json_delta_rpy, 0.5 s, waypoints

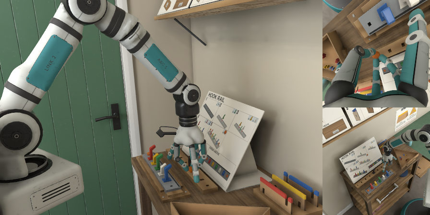R 540 -164 96, 1 0 -100, 91 -43 0, 14, tips 0 -15 146, 100 -32 140, 9 12 146, -9 12 146, -100 -32 140. Base. Camera -218 -756 548, 71 66 -24, 67 -74 -7

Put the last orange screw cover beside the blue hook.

{"arm": {"position": {"x": -46.6, "y": 49.6, "z": -35.9}, "rotation": {"roll": -0.1, "pitch": 0.2, "yaw": 0.0}, "grip": 0.00, "thumb": {"thumb_x": 0.0, "thumb_y": 9.7, "thumb_z": -5.9}, "index": {"index_x": -6.8, "index_y": 2.3, "index_z": 4.5}, "middle": {"middle_x": -5.7, "middle_y": -7.4, "middle_z": -4.8}, "ring": {"ring_x": 5.5, "ring_y": -7.2, "ring_z": -4.7}, "little": {"little_x": 6.8, "little_y": 2.3, "little_z": 4.5}}}
